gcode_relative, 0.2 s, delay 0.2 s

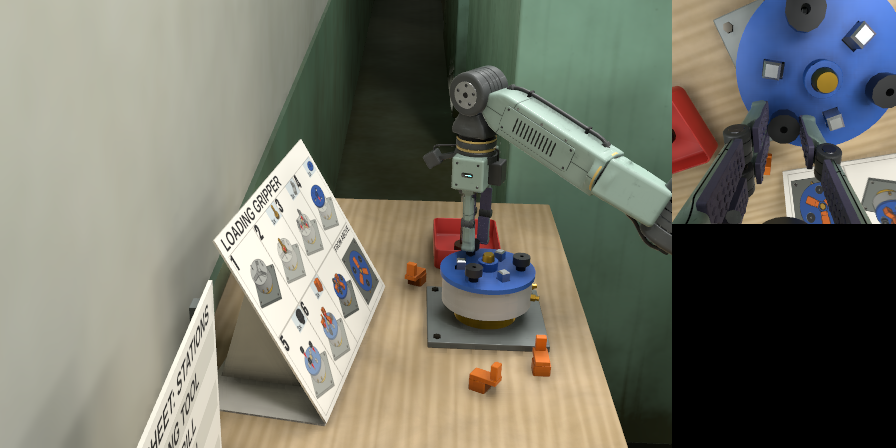R 632 245 992, -2 0 -100, 5 100 0, 26. Base. Camera 290 1679 1656, 34 -85 -40, -93 -38 0

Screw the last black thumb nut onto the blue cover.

G91 G1 X0.1 Y-0.5 Z0.0 A0.0 B0.0 C-0.2 S41.4
